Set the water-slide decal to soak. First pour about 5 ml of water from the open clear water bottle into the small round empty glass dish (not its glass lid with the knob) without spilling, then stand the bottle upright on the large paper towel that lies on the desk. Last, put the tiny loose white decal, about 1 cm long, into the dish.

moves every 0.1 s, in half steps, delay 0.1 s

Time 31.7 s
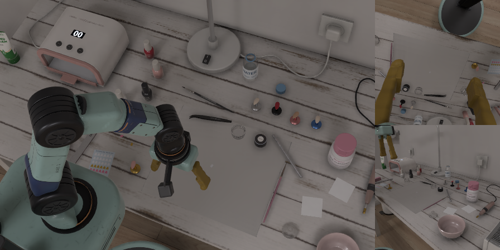C562 R472753353501600500409500541100e436660339

hold
R511502507501490496500
R528504521503474489500
R543504535505458482500
R554504544505450477500
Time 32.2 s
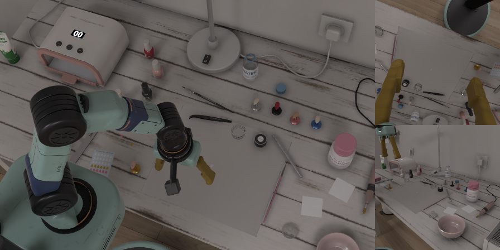C562 R476753355506600502405505529100e437661340

R560502550506444473500
R561500554505442471500
R560498556503442470500
R559496559500444468500
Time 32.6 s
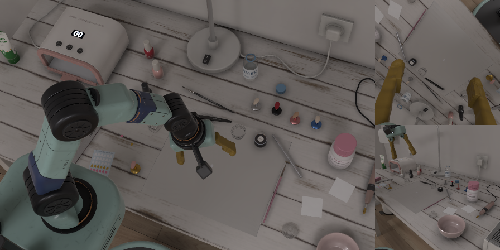C562 R488754366522597510403522490100e440663343

R558494561500444466500
R554494564499444465500
R551492566497444463500
R549490566494446462500
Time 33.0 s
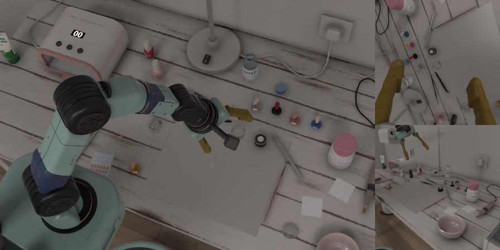C562 R499753379538590521422543454100e444666347

R547488567494448462500
R542488571494448462500
R537486570493448460500
R533486571491448459500
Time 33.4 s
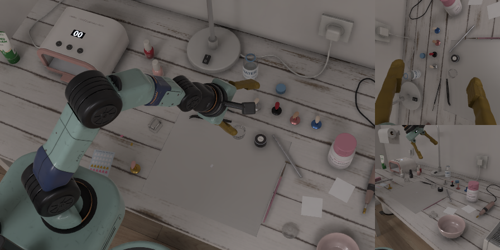C562 R509751393550580533459556428100e447670352

R528486573490450457500
R522488575490452457500
R517488572488454456500
R513488574488454456500
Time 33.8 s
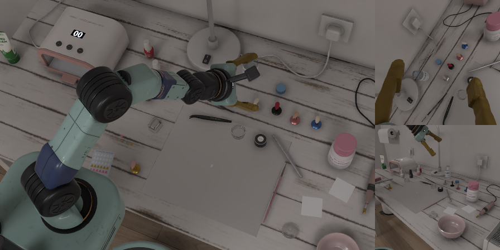C562 R514748408558567547504555417100e449674357

R507488573488454456500
R501490573487454454500
R495492571487454454500
R489494571487456454500
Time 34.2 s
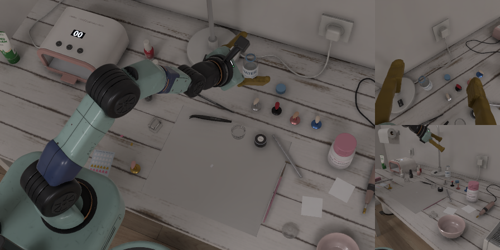C562 R515746423560552560546538420100e451680362

R484498568487458454500
R478500564488460456500
R477502554490464461500
R478504543492470469500
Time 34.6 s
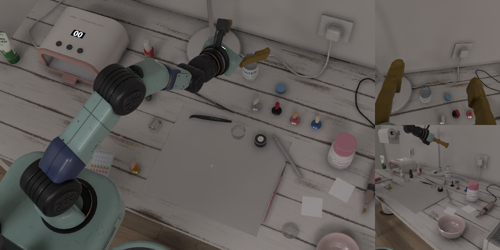C562 R512746437556540573576512436100e452687367

R485502526496482480500
R493500511498492492500
R499500503499498498500
hold
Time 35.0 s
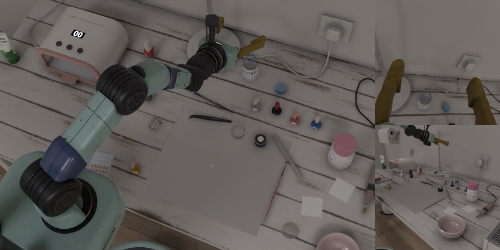C562 R509746442552536578583500445100e453691369

hold
hold
R500508500e500506500
R500518500e500518500
R500530500e500530500
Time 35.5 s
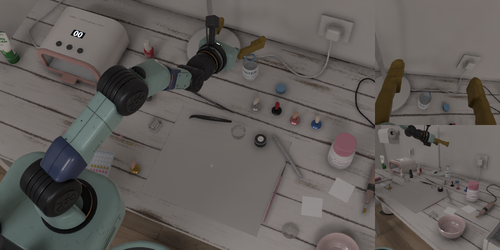C562 R509747442552536578583500445100e453691369

R500540500e500540500
R500550500e503548501
R500550500e503548501
R500544500e500544500
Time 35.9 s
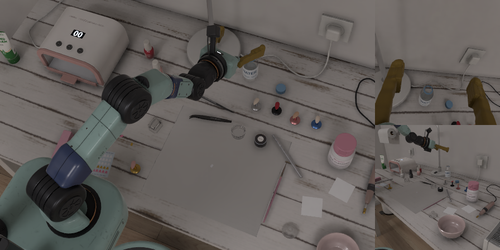C562 R509757442552536578583500445100e453699369

R500544500e500544500
R500542500e500542500
R500540500e500540500
R500538500e500540500
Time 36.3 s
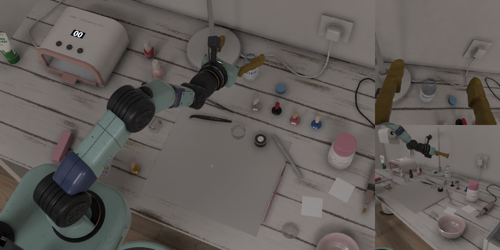C562 R509766442552536578583500445100e453709369

R500540500e500542500
R500542500e500542500
R500542500e500542500
R500542500e500542500
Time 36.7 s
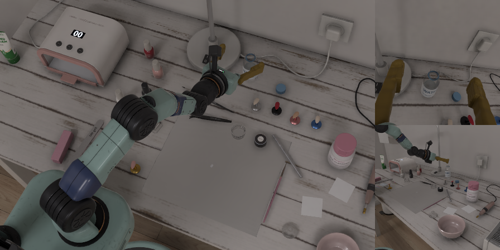C562 R509775442552536578583500445100e453717369

R500542500e500542500
R500542500e500542500
R500540500e500540500
R499538498e499538498
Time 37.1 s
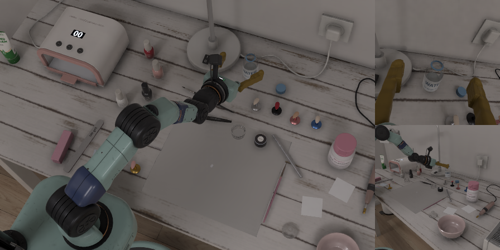C562 R509784442552536578583500445100e453726369

R499534498e499536498
R500528500e497532497
R500516500
hold
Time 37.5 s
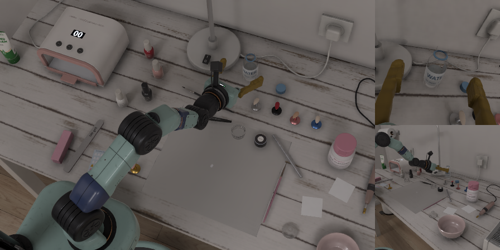C562 R509790442552536578583500444100e453734369

hold
hold
hold
R511508515
R523516532
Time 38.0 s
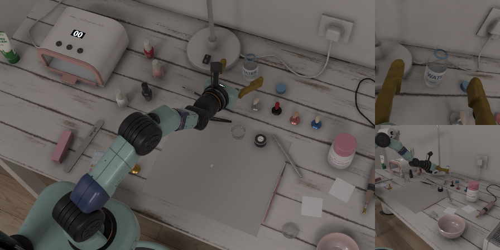C562 R509790442552536578583500444100e453734369

R529520543
R529520545
R527518538
R521514527
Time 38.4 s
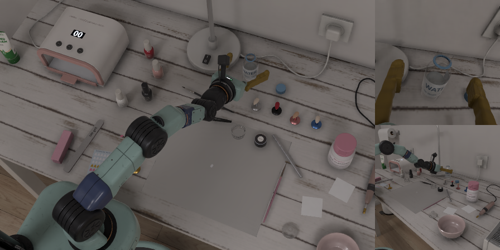C562 R514794450551536578583500445100e454746372

R513506515
hold
hold
hold
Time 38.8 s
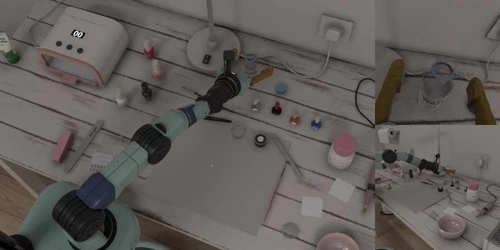C562 R517796454551536578583500445100e455756373

R502500499500500500460
R502500499500500500460
R500500500500500500460
hold
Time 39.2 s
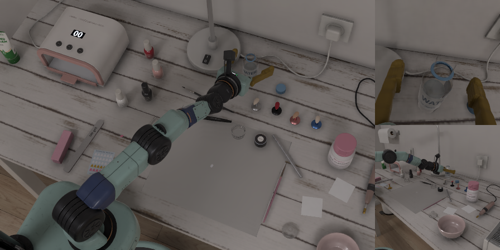C562 R517796454551536578583500445100e455756373

hold
R500500500500500500460
R500500500500500500462
hold
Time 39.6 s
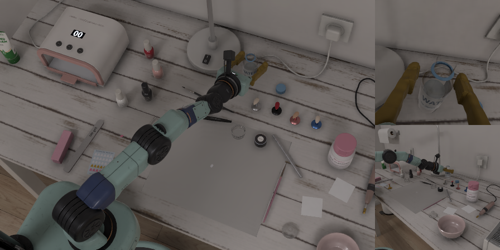C562 R517796454551536578583500445054e455756373

hold
hold
hold
hold
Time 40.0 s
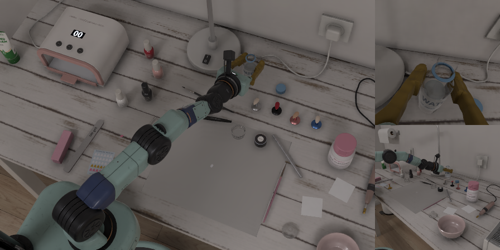C562 R517796454551536578583500445036e455756373

R500496500
R500484500e500482500
R500466500e500466500
R499452498e500452500
R499444498e500444500
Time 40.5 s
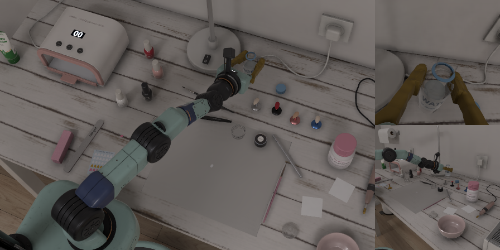C562 R517792454552536578583500445036e455752373

R499448498e502446499
R500452500e500454500
R500460500e501462502
R500464500e500464500
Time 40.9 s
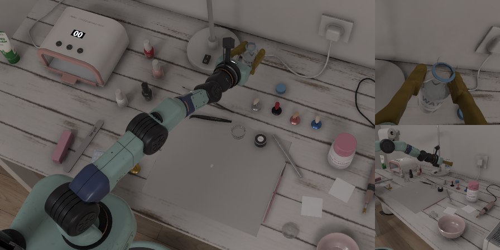C562 R517781454551536578583500445036e455741373

R500468500e500468500
R500476500e503476501
hold
hold
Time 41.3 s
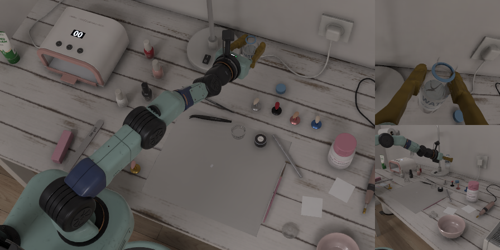C562 R517775454551536578583500445036e455735373

hold
hold
hold
R491502497502502506500
